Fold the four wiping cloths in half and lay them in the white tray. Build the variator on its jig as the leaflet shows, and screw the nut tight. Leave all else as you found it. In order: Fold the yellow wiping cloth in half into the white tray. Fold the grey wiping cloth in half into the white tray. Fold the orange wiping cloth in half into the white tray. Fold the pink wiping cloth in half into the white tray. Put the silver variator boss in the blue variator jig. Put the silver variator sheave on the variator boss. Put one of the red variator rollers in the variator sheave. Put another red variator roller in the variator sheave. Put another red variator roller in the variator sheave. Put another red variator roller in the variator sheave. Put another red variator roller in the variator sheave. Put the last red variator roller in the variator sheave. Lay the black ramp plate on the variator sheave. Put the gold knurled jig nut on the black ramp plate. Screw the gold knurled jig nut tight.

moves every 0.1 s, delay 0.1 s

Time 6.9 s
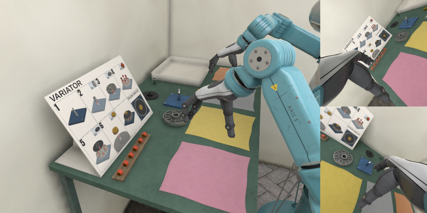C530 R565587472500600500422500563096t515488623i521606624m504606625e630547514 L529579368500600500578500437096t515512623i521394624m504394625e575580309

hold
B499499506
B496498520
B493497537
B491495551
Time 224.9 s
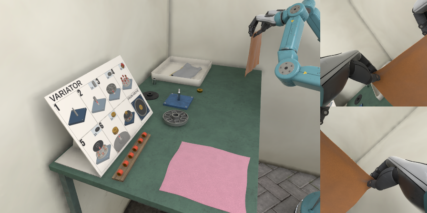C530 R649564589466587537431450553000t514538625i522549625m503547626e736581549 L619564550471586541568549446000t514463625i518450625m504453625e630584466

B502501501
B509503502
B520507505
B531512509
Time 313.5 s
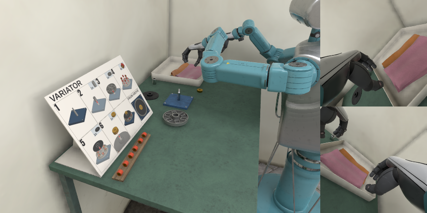C530 R589599597473595515417469547024t515527624i521566625m504566625e678608584 L542605561481598511582522447044t515483624i521424625m504423625e553582473

R519487480501502500500 L466499491497506495500
R518488480500502500500 L465500490497506496500
R517489481 L465500490497506496500
R517490482500502500500 L465500488497505496500
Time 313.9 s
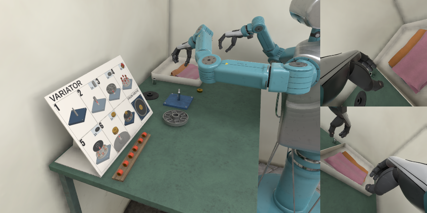C530 R597593588472594517419467549024t515527624i521566625m504566625e679607585 L527604557489599508578514439044t515483624i521424625m504423625e549580467

R516490482501502501500 L465500487497505496500
R514491483e503490506 L466499486496505496500
R512493485500501500500e507484509 L469499487496505496500
R511495488e507484508 L473500489497505497500
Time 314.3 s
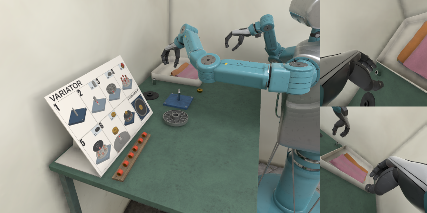C530 R603589580471594519421465550024t515527624i521566625m504566625e680605587 L512604552496600503573505432044t515483624i521424625m504423625e547578465

R508497491500501500500e506488506 L479500491498503498500
R505499494e504491504 L485500493499502499500
R502499498e502495502 L493500497
Re500498501
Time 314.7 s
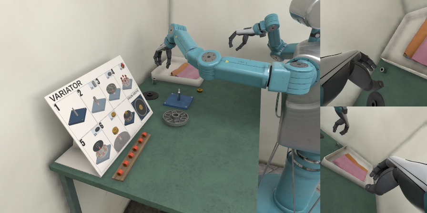C530 R607588576471594520422465551024t515527624i521566625m504566625e682599589 L503604548500600500569500428044t515483624i521424625m504423625e548575466

hold
hold
R500501500 L499501500
R499506500e496509499 L499507500499500500500e500510503
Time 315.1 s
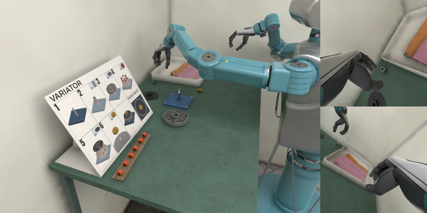C530 R607588576471594520422465551024t515527624i521566625m504566625e683599590 L503604548500600500569500428044t515483624i521424625m504423625e548575466

R499515501499500500500e491521499 L499517501499500499500e498526506
R498524501e488530500 L499526502e495539506
R498527501e489533501 L499528501e494544505
R500525500e489531502 L500525500e495542505
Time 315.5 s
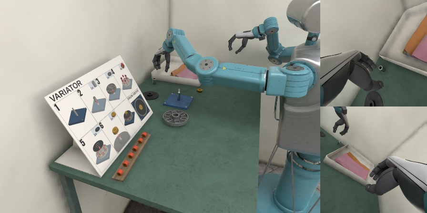C530 R607594576471594518422466552024t515527624i521566625m504566625e680607589 L502611548501600499569499428044t515483624i521424625m504423625e547585468

R501522500e488527503 L501521500e495538505
R501517499e485523504 L501516500e495535506
R501509499e483516504 L501507499e497528507
R501501499501500500500 L501500498500500501500e500515506
